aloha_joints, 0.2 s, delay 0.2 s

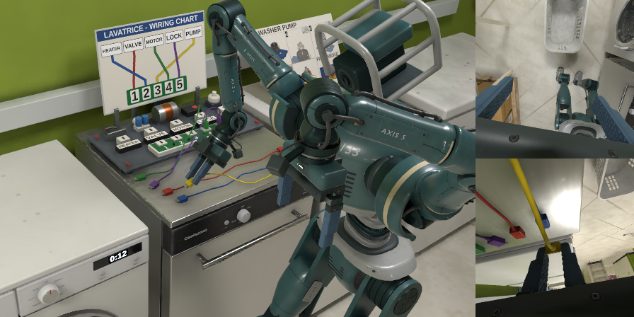R joints 152 47 122 140 -68 -48 -15, 261 -404 79, 66 12 -74, -17 98 1, 19. L joints -23 141 47 79 135 -107 27, 418 295 476, 0 0 -100, 0 -100 0, 110. Torso joints 433. Base. Camera 950 919 1081, -45 -72 -53, -87 49 8
[-0.396, 2.466, 0.814, 1.380, 2.356, -1.863, 0.477, 1.00, 2.660, 0.817, 2.137, 2.438, -1.187, -0.839, -0.264, 0.17, 0.433, 0.000, 0.000, 0.000]

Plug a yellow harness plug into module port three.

[-0.396, 2.467, 0.815, 1.378, 2.357, -1.864, 0.477, 1.00, 2.601, 0.523, 1.982, 2.291, -1.631, -0.754, 0.338, 0.00, 0.433, 0.000, 0.000, 0.000]
